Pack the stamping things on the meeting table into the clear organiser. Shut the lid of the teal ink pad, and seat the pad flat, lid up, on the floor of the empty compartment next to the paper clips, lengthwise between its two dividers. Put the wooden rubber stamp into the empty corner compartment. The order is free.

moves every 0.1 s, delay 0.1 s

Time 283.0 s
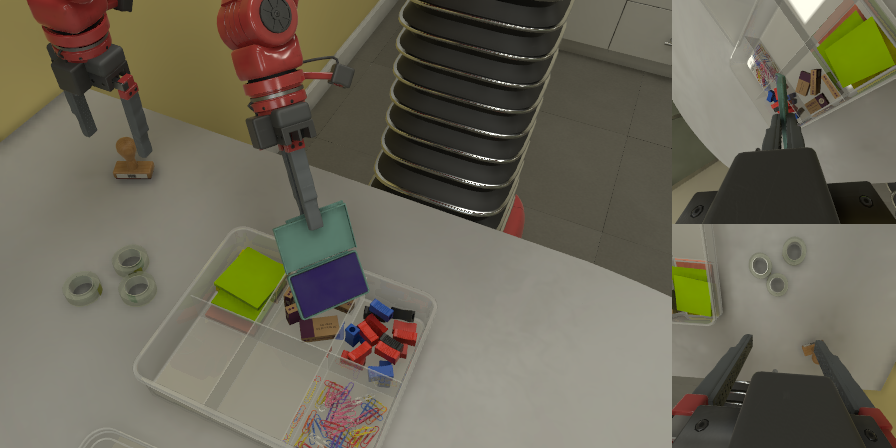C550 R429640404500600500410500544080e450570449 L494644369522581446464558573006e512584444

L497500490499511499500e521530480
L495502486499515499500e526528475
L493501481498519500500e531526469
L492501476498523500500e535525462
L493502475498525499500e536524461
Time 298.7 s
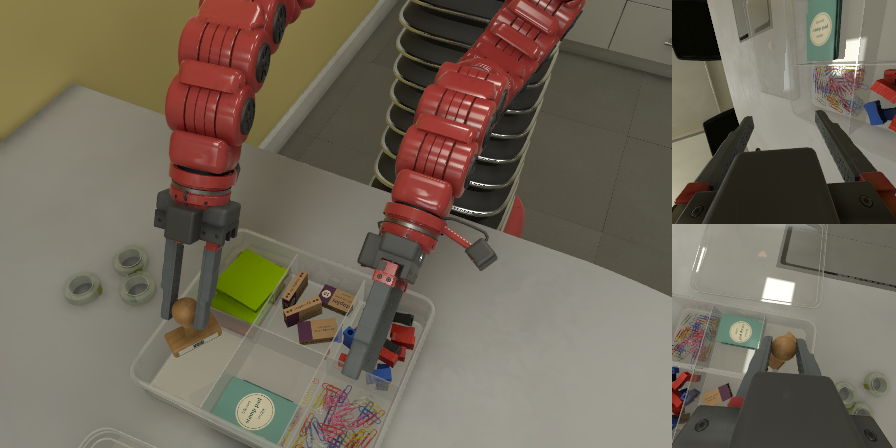C550 R458654344481584449406500534030e483597427 L507652327464555424523584550080e552629422

R500538502
R500534502499500499500
R502527502
R501518502
R501513502
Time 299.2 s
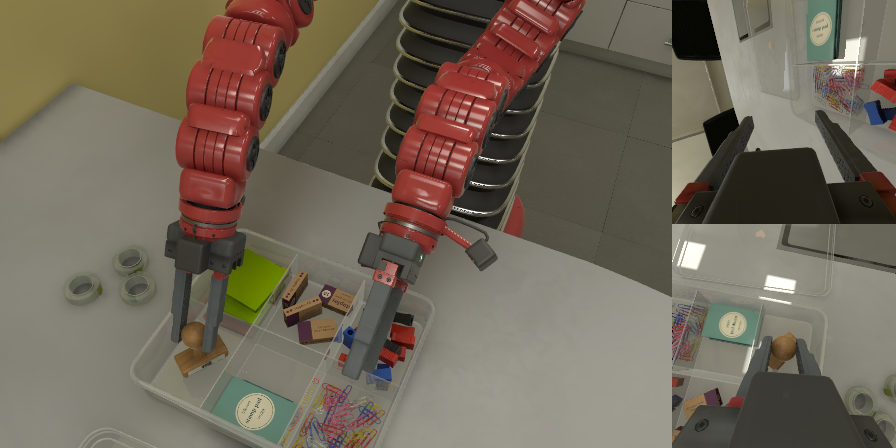C550 R458668344482584449406500534030e482603428 L507652326464555424523584550080e552629422

hold
R500503501
R500500501
hold
R501499501
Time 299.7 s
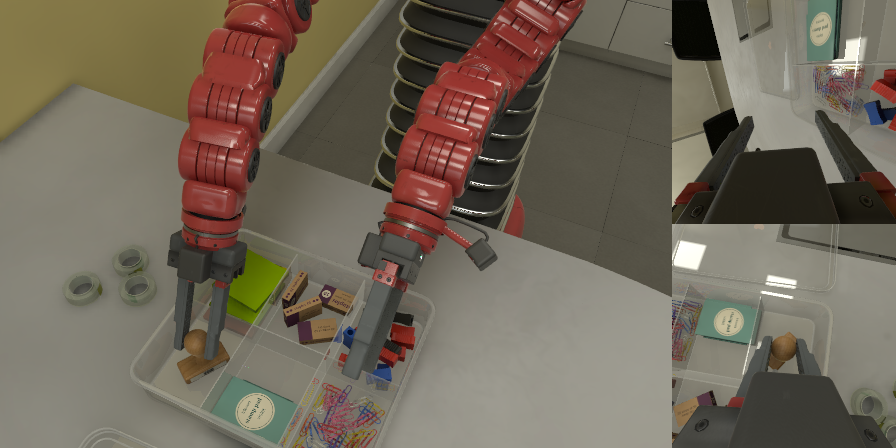C550 R458671344482584448406501534030e482604427 L507652327464555424523584550080e552629422

hold
R501499501500500500524
hold
hold
hold
hold
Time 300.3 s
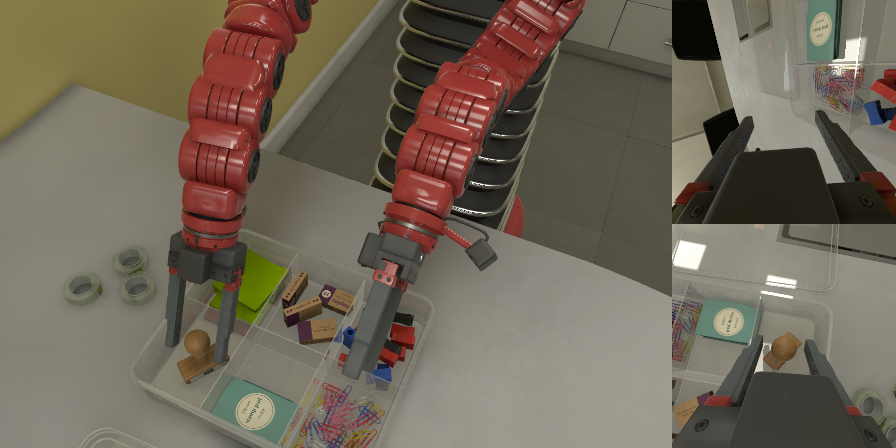C550 R458671344482584448406501534054e482604427 L507652327464555424523584550080e552629422

hold
R502493504500499501500
R504484508
R506469514e512499512
R508454519e520494514
R507443522500500500526
